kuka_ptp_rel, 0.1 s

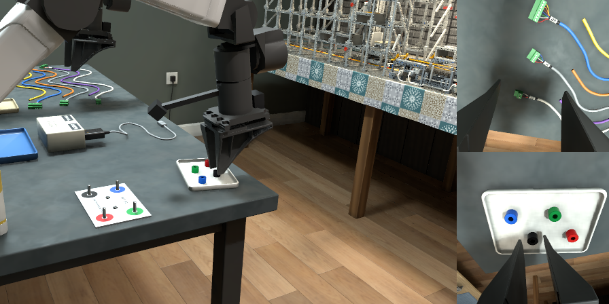R joints 4 46 62 65 91 6, 510 -267 25, 14 -1 -99, 4 100 0, 26. L joints 0 31 71 84 88 -1, 397 292 102, -10 -4 -99, 1 100 -4, 75. Camera 145 -902 325, 49 80 -35, 86 -50 5

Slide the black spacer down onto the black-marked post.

R: PTP_REL {A1 0.00, A2 0.00, A3 0.47, A4 -0.25, A5 0.00, A6 0.00}
